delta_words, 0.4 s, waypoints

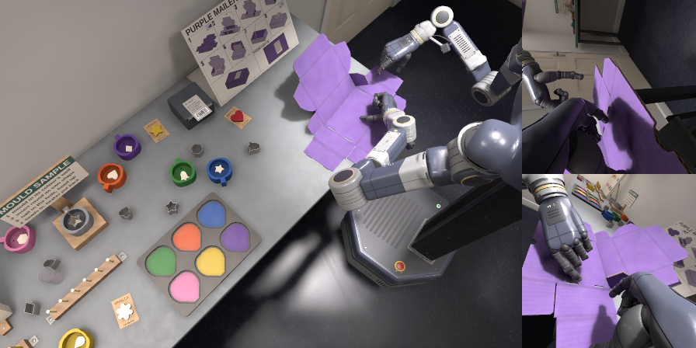R 471 1126 900, -14 98 -12, -92 -17 -34, 51, tips 15 2 124, 15 92 126, 6 44 74, -10 40 66, -22 39 60. L 399 1169 768, -58 70 43, -58 1 -81, 51, tips 13 -2 124, 15 -92 125, 6 -43 75, -10 -41 66, -21 -39 60. Base. Camera 1183, 0 92 40, 100 -1 0

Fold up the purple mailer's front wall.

R left 1 open 1t500501500i500500500m500499499r500500500l500500500 L left 14 down 8 away 10 tipright 1 close 15t521492501i501502501m500500500r500500500l500500500 B485498503
